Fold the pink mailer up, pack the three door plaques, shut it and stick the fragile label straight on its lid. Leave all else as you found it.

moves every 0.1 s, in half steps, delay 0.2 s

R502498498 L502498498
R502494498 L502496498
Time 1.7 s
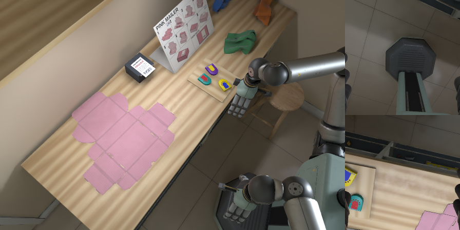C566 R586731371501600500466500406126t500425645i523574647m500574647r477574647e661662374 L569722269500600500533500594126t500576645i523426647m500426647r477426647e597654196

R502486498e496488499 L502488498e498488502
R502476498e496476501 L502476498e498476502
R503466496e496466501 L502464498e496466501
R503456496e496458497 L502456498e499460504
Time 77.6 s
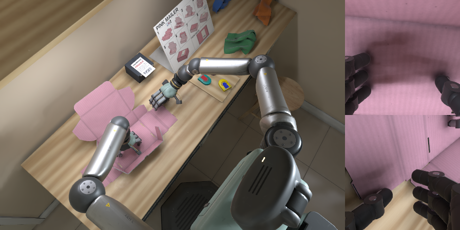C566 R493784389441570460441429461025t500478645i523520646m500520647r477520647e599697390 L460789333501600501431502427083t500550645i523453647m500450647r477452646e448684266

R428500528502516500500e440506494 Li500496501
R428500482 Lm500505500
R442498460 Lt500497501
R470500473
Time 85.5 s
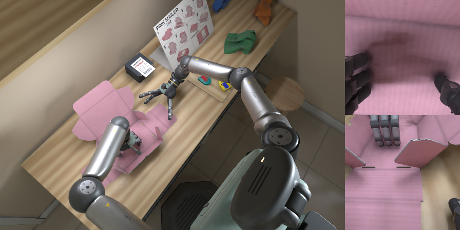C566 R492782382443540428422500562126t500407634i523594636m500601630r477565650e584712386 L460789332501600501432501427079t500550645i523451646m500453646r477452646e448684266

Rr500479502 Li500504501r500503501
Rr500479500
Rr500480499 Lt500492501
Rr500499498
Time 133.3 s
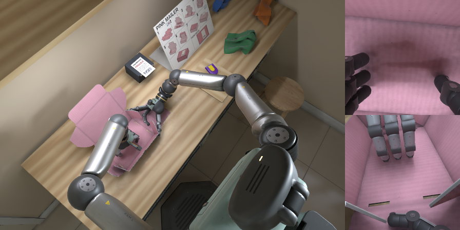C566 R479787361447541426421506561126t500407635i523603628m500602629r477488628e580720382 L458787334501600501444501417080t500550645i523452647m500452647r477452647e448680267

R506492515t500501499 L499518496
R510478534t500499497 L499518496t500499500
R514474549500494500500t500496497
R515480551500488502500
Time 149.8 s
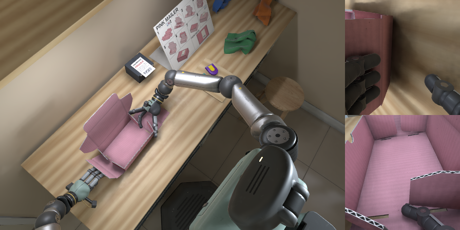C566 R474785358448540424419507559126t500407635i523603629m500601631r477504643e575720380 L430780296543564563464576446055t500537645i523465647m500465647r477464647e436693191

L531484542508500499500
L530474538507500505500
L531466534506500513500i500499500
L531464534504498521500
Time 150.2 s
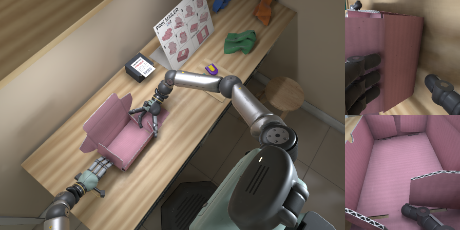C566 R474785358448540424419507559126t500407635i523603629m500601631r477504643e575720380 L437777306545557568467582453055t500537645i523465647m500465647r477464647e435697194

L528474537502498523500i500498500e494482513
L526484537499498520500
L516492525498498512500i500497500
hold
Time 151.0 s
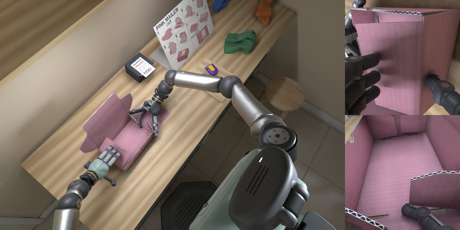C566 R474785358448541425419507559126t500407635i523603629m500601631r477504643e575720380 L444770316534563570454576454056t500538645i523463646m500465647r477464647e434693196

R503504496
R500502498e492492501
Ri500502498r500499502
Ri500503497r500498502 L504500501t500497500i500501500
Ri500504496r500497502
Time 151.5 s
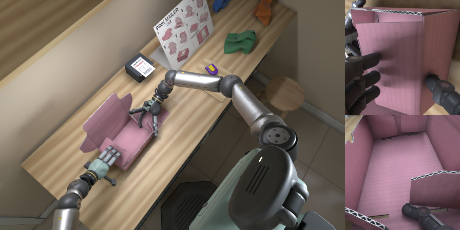C566 R475785358449541425419507559126t500408635i523603629m500601631r477505643e575720381 L444770316534563570454576454056t500538645i523463647m500465647r477464647e434693196

Rr500498502
Rr500500501
Rr500502500
Ri500492507r500505499 Li500502500
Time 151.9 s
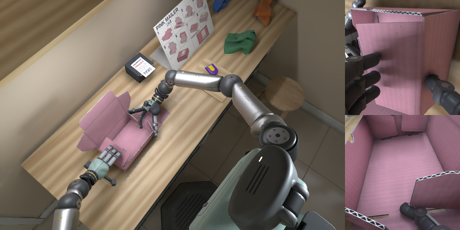C566 R474785358448541425419507559126t500408635i523606626m500601631r477502645e575719381 L444770316534563570454576454056t500538645i523464647m500465647r477464647e434693196

Rr500506499 Lt500496500
Ri500492507r500507499
Ri500496503r500507500 Li500502499
R501502492i500499501r500505502
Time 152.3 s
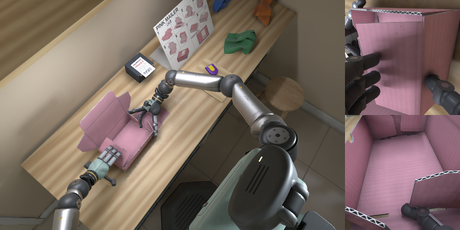C566 R474785358448541425420507559126t500408635i523602630m500601631r477505643e576719381 L444770316534563570454576454055t500538645i523464647m500465647r477464647e434693196

Rt500503502r500502503 Lt500496500
Li500502500
Rr500496501
Ri500498502r500494501 Lt500495500i500503500
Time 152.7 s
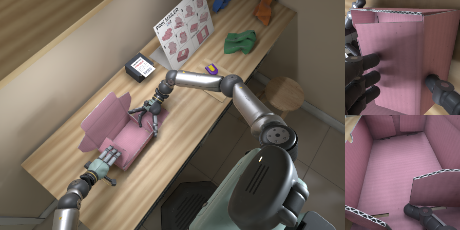C566 R475785358448541425420507560126t500409636i523600631m500601631r477507644e576720381 L444770316534563570454575454055t500538645i523464646m500465647r477464647e434693196

Rr500492500
Ri500497502r500491500
Rr500493499
Ri500497502r500497498
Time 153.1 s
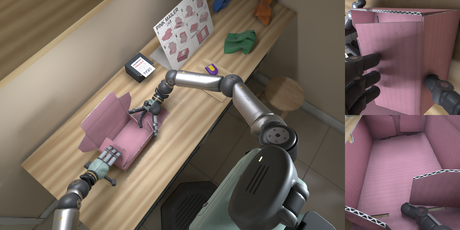C566 R475785358448541425420507559126t500409636i523600631m500601631r477503645e576719381 L444770316534563570454575454055t500538645i523464646m500465647r477464647e434693196

hold
hold
Ri500497502r500509500
Rr500508500
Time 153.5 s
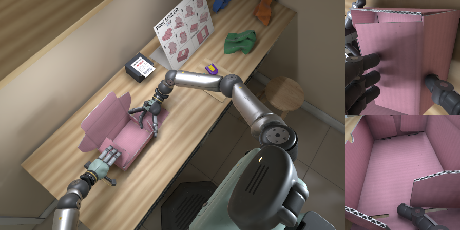C566 R475785358448541425420507559126t500409636i523599632m500601631r477499644e576719381 L444770316534563570454575454055t500537645i523464646m500465647r477464647e434693196

Ri500496503r500508499 Lt500495499
Rr500511502 Li500503501
Rr500510504
Ri500496503r500506504
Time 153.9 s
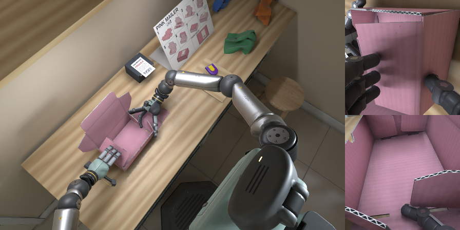C566 R475785358448541425420507559126t500409636i523599632m500601631r477505642e575719381 L444770316534563570454575454055t500537645i523464646m500465647r477464647e434693196

Li500503500
hold
Rr500495502
R501500494r500492500 Li500503499
Rr500492500
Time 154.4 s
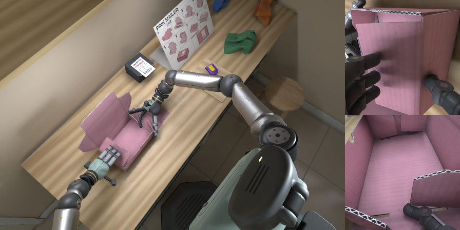C566 R475785358448541425420507559126t500409636i523598632m500601631r477507643e576719381 L444770316534563570454575454054t500537645i523464647m500465647r477464647e434693196

Rr500493500
Rr500497500
Ri500496502r500503500 Lt500496500
hold
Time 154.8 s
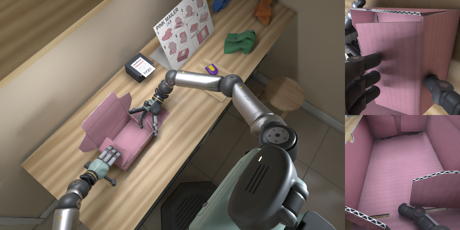C566 R475785358448541425420507559126t500409636i523598633m500601631r477499644e576719381 L444771316534563570454575454054t500537645i523465647m500465647r477464647e434693196

Rt500495496i500497504r500504499 Li500501500
Rt500492493i500494506r500506499
Rt500491492i500494506r500507499
Rt500496496i500489508r500504498
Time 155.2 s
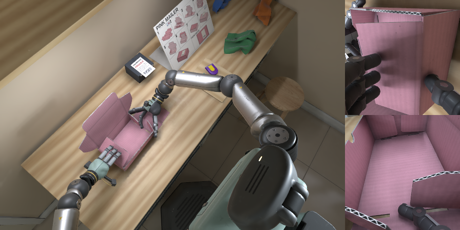C566 R475785358448541425420507559126t500408635i523598632m500601631r477500643e576719381 L444770316534563570454576454055t500537645i523466647m500465647r477464647e434693196

Rt500499500r500498496 Li500501500
Rt500502502i500492506r500490493
Ri500492506r500491497 Li500500499
Rr500496500
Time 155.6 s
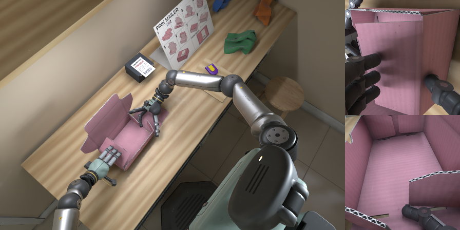C566 R475785358447541425420507560126t500401630i523595636m500601631r477504640e576720381 L444770316534563570454575454054t500537645i523465647m500465647r477464647e434693196

Rr500500502 Lt500497499
Li500500501
Rr500501502
hold
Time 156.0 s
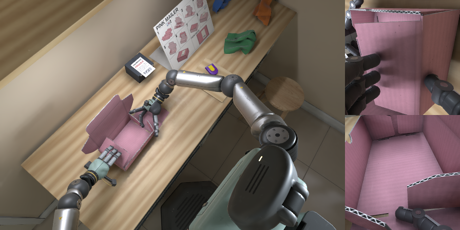C566 R475785359447541426421507560126t500403631i523594636m500601631r477497638e577720381 L444771316534564569454575454054t500537645i523465646m500465647r477464647e434693196

Rr500501502
Lt500497500
R500502490r500501500
R500504490r500500499
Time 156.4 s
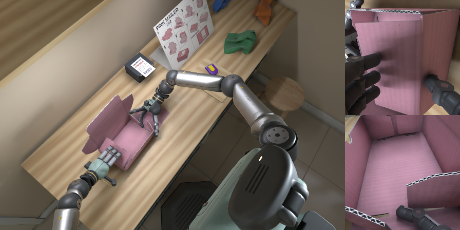C566 R475785359447541426421507560126t500404632i523594637m500601631r477498640e577720381 L444771316534563570454576454054t500537644i523465647m500465647r477464647e434693196

R500506490r500500498
R502508490r500500499
R502508488
R502506488 Li500499500
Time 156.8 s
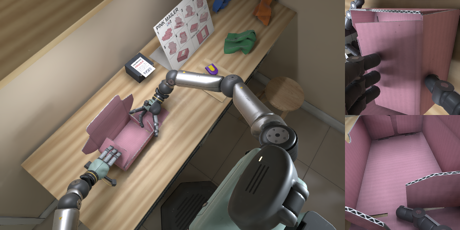C566 R474785359447541426421507560126t500404632i523593637m500601631r477498639e576720381 L444771316534563570454576454055t500537645i523465647m500465647r477464647e434693196

Rr500500501
Rr500501502
Rr500501503
R502506490r500502504 L502500502499500506500t500499500i500503500m500503500r500503500
R502510488 L503506507495496517500t500500501i500506500m500506500r500506500
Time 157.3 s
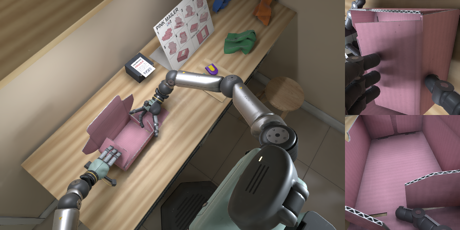C566 R474785359447541426420506560126t500404632i523593637m500601631r477497638e576720381 L444771316534563570454575454055t500537645i523465646m500465647r477464647e434693196

R502512488r500504503 L503510509489492527500i500510500m500509500r500509500
R504512489498496498500 L501510508486490532500i500511500m500505500r500505500
Rr500502500 L497512508484490532500i500505500m500505500r500505500
Rr500504499 L495516507483490529500i500506500m500504500r500505500
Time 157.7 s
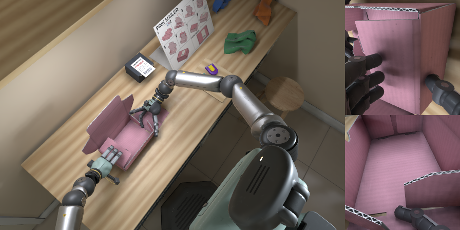C566 R474785359447541425420506560126t500404632i523593638m500601631r477496639e575720380 L444772317522571567445566448049t500538645i523468647m500471647r477471647e434692197

Rr500505499 L493516505480490531500t500496499i500503499m500502499r500502499
Rr500505500 L493518503478488531500t500494498m500501499r500501499
Rr500506503 L491520505478486533500t500495499
Rr500505505 L493520507478484531500i500504499
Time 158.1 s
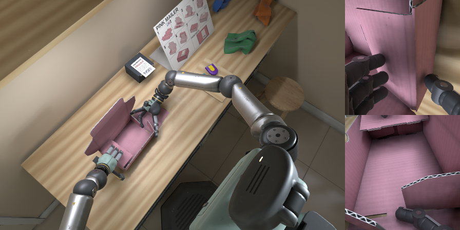C566 R474786358448540425420507560126t500404632i523592638m500601631r477497637e575720380 L443775319500582558437545436043t500536645i523470647m500475646r477475646e433690205

L495522507479484529500
R503510492 L494522509479484529500t500497500i500506500m500502500r500502500e507494603
L493522507479484525500e515492604
L495520507478484521500t500497500m500503500r500502500e521500603
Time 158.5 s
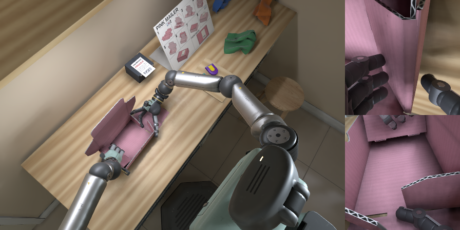C566 R474786358448540425420507559126t500404632i523591638m500601631r477497637e575720380 L441780320476587543438520424039t500532644i523471646m500475646r477475646e432688221

L495518507475484516500i500505499m500503500r500502500e525504602
L495516505474486510500t500497499i500505499r500503500
L496512501477490504500t500497499m500502500r500503500
L498504500486494502500t500497500i500504500m500502500
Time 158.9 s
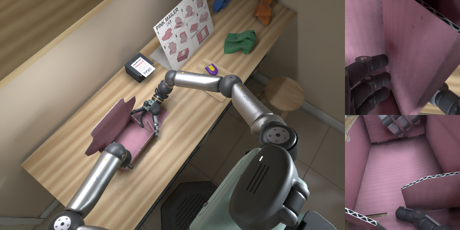C566 R474786358448540425420507559126t500404632i523591639m500601631r477497638e575720380 L440784322460588524446499416033t500529644i523475646m500478646r477477646e436688242

Li500504500m500502500r500502500
Lt500498500m500502500r500502500
Lt500498500i500504500m500502500r500502500
Lt500499501i500498501m500495501r500495501
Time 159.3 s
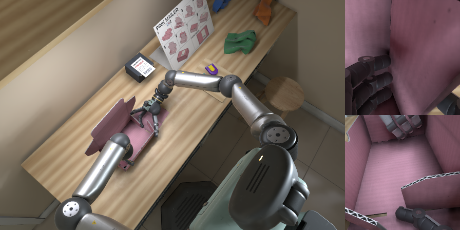C566 R474786358448540425420507559126t500404632i523591639m500601631r477497638e575720380 L439785322458590515449491414028t500526644i523478646m500480646r477480646e440688251

L501500496t500502501m500500501r500500501
L502500490504502499500i500499500m500503501r500503501
L503498484507504495500
Rr500501502 L501496484509504493500m500500499r500505500
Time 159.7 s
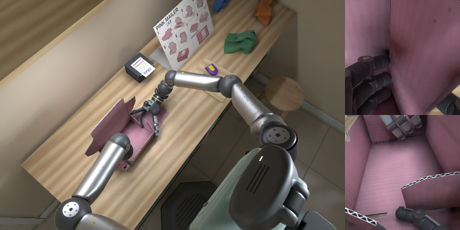C566 R474786358448540425420507559126t500404632i523591639m500601631r477497638e575720380 L439785322458590515449491414030t500527645i523476647m500479647r477479646e440688251

Rr500501503 L498494487512506492500m500500499r500505500
Rr500502504 L498494489512508492500m500502499r500501500
Rt500503502r500504505 L496492489514508492500t500490498i500506499m500507499r500505498
Rt500508505r500506505 L495490491517508493500t500477492i500512496m500514496r500512495
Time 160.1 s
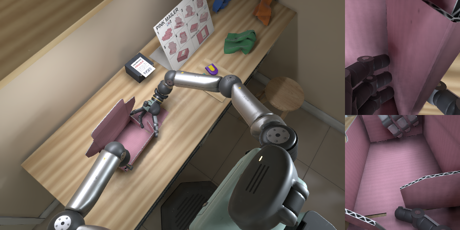C566 R474786358448540424419507559126t500404632i523590640m500601631r477496638e574720380 L439784319464590523446500416030t500528645i523476647m500480647r477484647e436688243

Rt500511508r500508505 L496490489517508495500t500468485i500518494m500519493r500517492
L496492489517508495500t500476488i500514495r500514494
Rt500497498r500501499 L497494491517508493500t500479490i500512497m500516495r500517494
Rt500499499r500502499 L499494494514508492500r500517494
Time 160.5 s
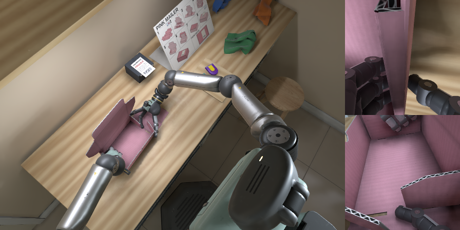C566 R474785358449540424419507558126t500408635i523589640m500601631r477497640e574720380 L438783317469588535441511420004t500512640i523488643m500490644r477490644e433689230

Rt500499499r500502498 L499492496509506495500i500510497m500515495r500518493
Rt500502501r500503499 L496492497507502497500t500481491i500512496m500516494r500519492
Rt500504502r500504501 L498496498t500480490i500512495m500516493
Rt500506504r500505504
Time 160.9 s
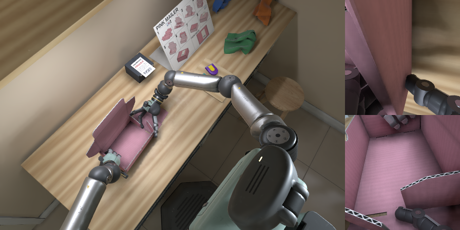C566 R474786358449540424419507558126t500406633i523590640m500601631r477497637e574720380 L438782317475586544438521425003t500511640i523489644m500490646r477491646e432690219

hold
Lt500488494i500507497m500510496r500512495
Rt500498499r500501504 Lt500498499i500501499m500502499r500502499
Rt500501500r500499503 L498498498500500500500t500501500i500499500m500499500r500499500
Rt500502501r500499503
Rt500505503r500501504 Lt500501500i500500499
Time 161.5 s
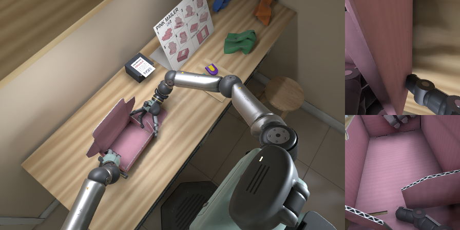C566 R474786358449540424419507559126t500408635i523589640m500601631r477497637e574720380 L438782317476586545438522425004t500512641i523489645m500490646r477490647e432690218

Rt500508505r500504505 Lt500501500i500499500m500500499r500500499
Rt500511507r500507505 Lt500504500i500497500m500497499r500497499
L500498500t500511502i500491501m500489499r500490499
Lt500515503i500490501m500487500r500488500
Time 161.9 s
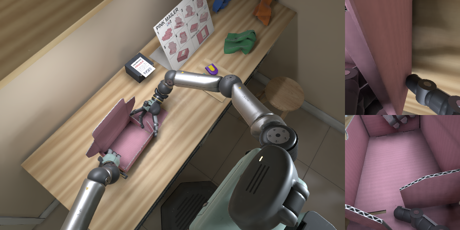C566 R474785358448541425419507559126t500409635i523588641m500601631r477495639e574720380 L438782317476586545438522425008t500513641i523487645m500488646r477488647e432690217

Rt500492494r500503499 Lt500512503i500492501r500492500
Rt500490493r500503498 Lt500505502i500495501m500497501
Rt500490492r500504498 Lt500500501m500501501
Rt500496497r500505501 Lt500498500m500502500
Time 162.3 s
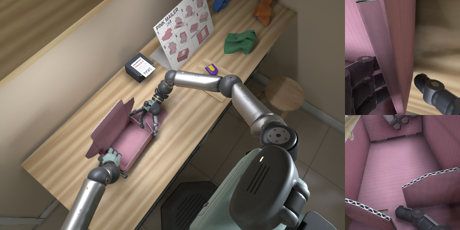C566 R475785358449541424419507558126t500412637i523588641m500601631r477497639e574719380 L438782317476586545438522425032t500525644i523475646m500476646r477478646e432690218

Rt500501500r500506504 Lt500498500i500502500
Rt500501501r500505505 Li500503500
Li500504499
L502500500499498506500i500505499
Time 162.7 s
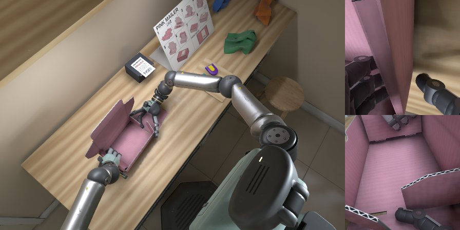C566 R474786358448540425419507559126t500404631i523589640m500601631r477497636e575720380 L438782317476586545438522425031t500526645i523472647m500476647r477477646e432690217

Rt500499500r500502504 L508496503499496516500i500505499e501496531
Rr500501504 L511492504500492524500i500505499e502498545
L511488506501490531500e504502558
Rr500503505 L508486503502490533500i500504499e508506560
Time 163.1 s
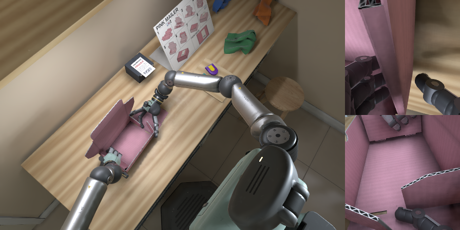C566 R474786358448540425419507559126t500404632i523588640m500601631r477496637e574720380 L438781317470585544438518424030t500525645i523475647m500477646r477477646e432690220

Rr500506506 L506480503507490532500e510506559
Rr500509506 L504474501509490532500i500504500
L504472501507490532500
L504474501506490525500e523514577
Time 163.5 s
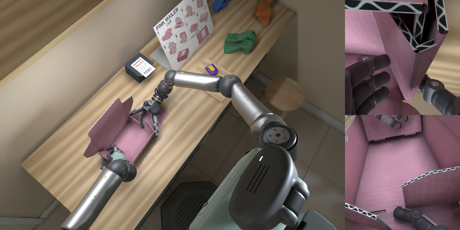C566 R474786358448540425419507559126t500404632i523588641m500601631r477494639e574720380 L440778318449574544441506420030t500525645i523477646m500477646r477477646e433690232

L502484502504494513500
Lt500499500
Li500501500
hold
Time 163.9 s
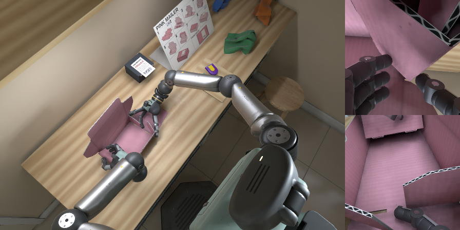C566 R474785358449540424419507559126t500404632i523588641m500601631r477495639e574719380 L440773319435562544445501417031t500525645i523479647m500477646r477477646e437693244

Li500500499
Li500500499
L499500496
Li500500501
hold
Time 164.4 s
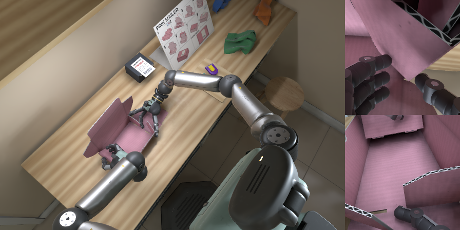C566 R474785358449541424419507559126t500404632i523588641m500601631r477495639e574719380 L440773319434562543445500416030t500525645i523478646m500477646r477477646e437693245

hold
Lt500498500i500490499m500504500r500508502
Lr500518494
Li500491498r500518494
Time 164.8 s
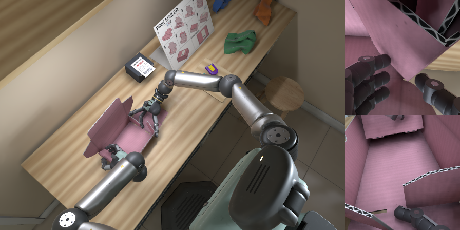C566 R474785358449541424419507559126t500404632i523588641m500601631r477495639e574719380 L440773318434562543445500416030t500525645i523477647m500477646r477477646e437693244

Li500491498r500517492
Li500495499r500516491
Li500500501r500516490
Li500508502r500514489
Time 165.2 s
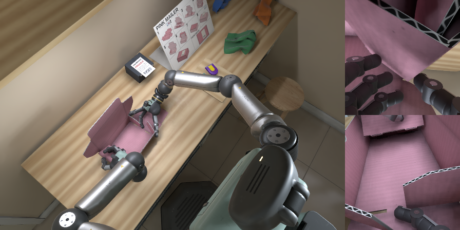C566 R474785358449541424419507559126t500404632i523588641m500601631r477495639e574719380 L440773318434562543445500416025t500523645i523465645m500481646r477498640e437693244

Li500508503r500510491
Lt500499500i500508503r500506492
Li500510501r500504493
Lt500498500i500511499r500503494
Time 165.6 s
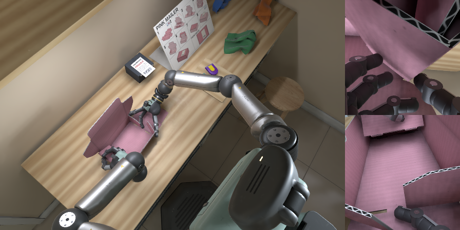C566 R474785358449541424419507559126t500404632i523588641m500601631r477495639e574720380 L440773318434562543445500416025t500523645i523468648m500481646r477514627e437693244

Li500510497r500502494
Li500502497r500501494
Li500494497
L500502498i500492497
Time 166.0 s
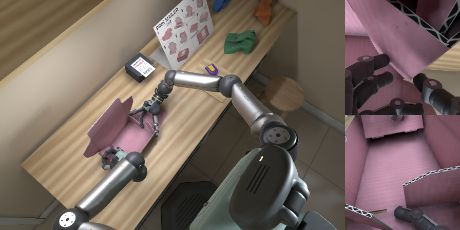C566 R474785358449541424419507559126t500404632i523588641m500601631r477495639e574720380 L440773318434562543445500416024t500522645i523476647m500481646r477518619e437693244

L502508498498500498500t500500499i500491498r500500499
L502516500495500493500t500501500i500490500
L502522500493500491500i500493502
L500522500493500491500
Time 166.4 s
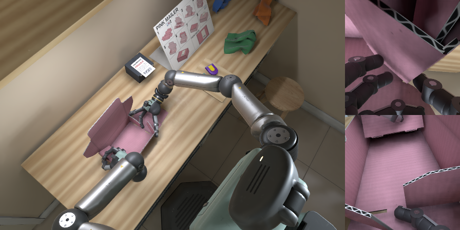C566 R474785358449541424419507559126t500403632i523588641m500601631r477495639e574719380 L440774318435563542445500416024t500523645i523467644m500481646r477518616e437693244

L502520498493502491500
L502520498495502491500i500509500
L500520498495500493500t500497499i500509500m500502500
L498518498495500495500t500495499i500508500m500505500
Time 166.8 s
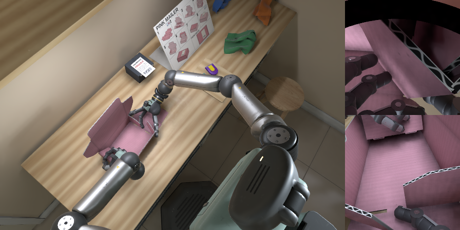C566 R474785358449541424419507559126t500403632i523588641m500601631r477495639e574719380 L440779319440569540445500416028t500525645i523462646m500479647r477518616e436693242

L499516496t500493498i500510500m500507500
L499520496498500498500t500491497i500512500m500508499r500500501
Lt500489497i500512500m500509498r500500502
hold
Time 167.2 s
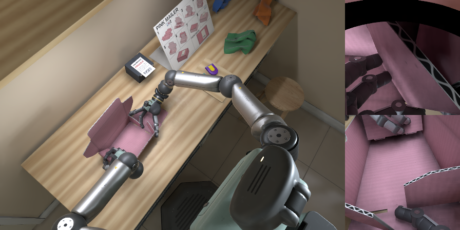C566 R475785358449541424419507559126t500404632i523589640m500601631r477496639e574719380 L440780319442571539445501416028t500525645i523468647m500479647r477519614e436694241

Lt500496500i500502499m500500499r500499504
Lt500493499i500502498m500500498r500498505
Lt500491499i500510499m500508499r500497507
Lt500488498i500510502m500510501
